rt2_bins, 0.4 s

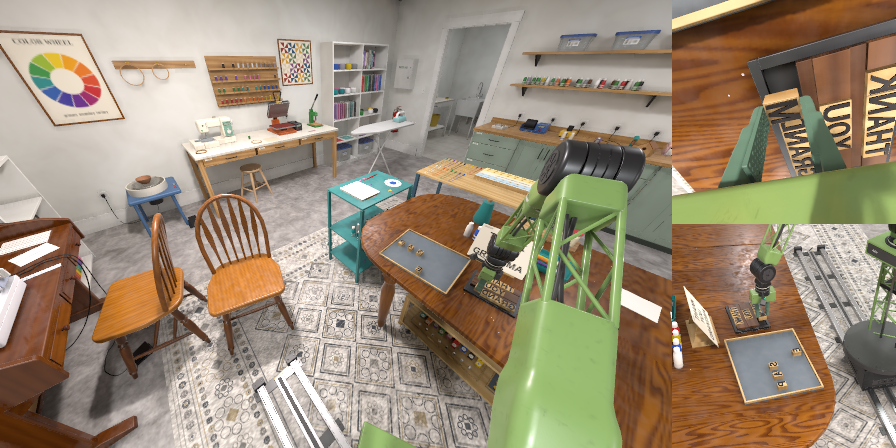R 875 -129 42, 0 0 -100, 93 -38 0, 35. Base. Camera 21 228 879, 75 31 -59, 38 -93 0

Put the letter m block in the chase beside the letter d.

0 131 126 118 127 128 129 201 128 128 128
